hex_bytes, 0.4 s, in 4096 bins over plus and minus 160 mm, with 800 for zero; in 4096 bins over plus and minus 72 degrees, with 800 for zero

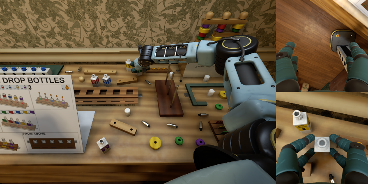R 7 468 625, -16 77 62, 97 0 26, 30, tips 19 -23 131, 19 24 131, -19 24 131, -19 -23 131. L -487 277 -45, 0 100 0, 86 0 51, 112, tips 19 66 131, 19 -66 131, -19 -66 131, -19 66 131. Base. Head -30 48. Camera 518, 0 74 67, 100 0 0

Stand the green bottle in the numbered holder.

8117FE7E6800800800E2F8008557E18007677D380076F7D28008A07D1800800800800800800000800800800800800800800800800800800800800800800800800
